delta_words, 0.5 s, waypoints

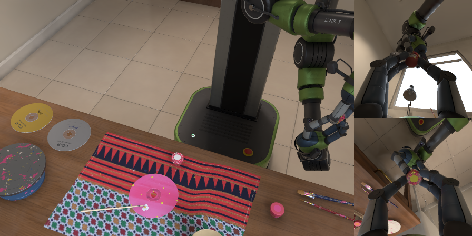R 414 585 557, 3 99 14, 73 -12 67, 22, tips 0 -19 145, 12 21 146, -12 19 146. L 411 610 564, 13 -98 -15, -99 -13 -5, 16, tips 0 16 144, 12 -17 147, -12 -17 146. Camera 702, 1 73 68, 100 -1 0

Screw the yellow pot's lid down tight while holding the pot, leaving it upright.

R left 1 down 2 cw 1 close 14t500510498i500491497m500491498 L up 1 ccw 1 open 22t500514501i500486500m500488500
